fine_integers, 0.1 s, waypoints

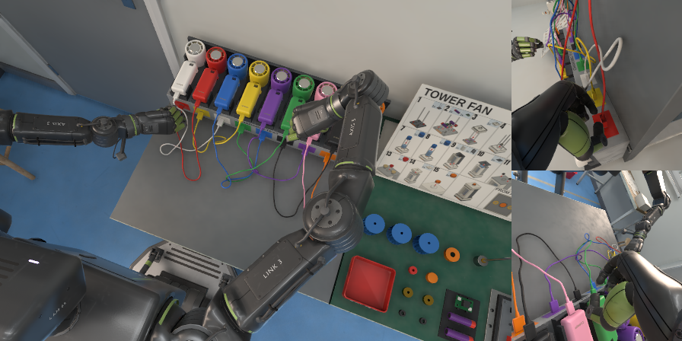R 556 -271 158, 14 12 -98, -63 78 1, 7, tips 17 31 107, 18 63 108, 7 43 74, -10 41 66, -21 39 59. L 552 118 43, 88 -1 -48, 1 100 0, 5, tips 18 -32 106, 18 -62 108, 6 -43 74, -10 -40 66, -22 -39 60. Base. Camera 174 -274 951, 30 10 -95, 34 -94 1
55551,-27118,15825,-9901,27984,1050,723,1744,3090,10651,1774,6280,10778,659,4345,7362,-1016,4059,6578,-2109,3859,5947,55226,11753,4342,34,20709,-62,532,1754,-3208,10621,1819,-6166,10762,627,-4314,7433,-972,-4002,6617,-2161,-3920,5985,0,0,0

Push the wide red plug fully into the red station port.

55592,-27107,15818,-9908,27994,939,810,1735,3023,10709,1731,6285,10765,656,4355,7382,-1024,4070,6557,-2132,3879,5922,55173,11472,4357,52,20709,-33,524,1765,-3190,10610,1819,-6169,10751,614,-4326,7413,-990,-4083,6574,-2108,-3860,5932,-14,3,4
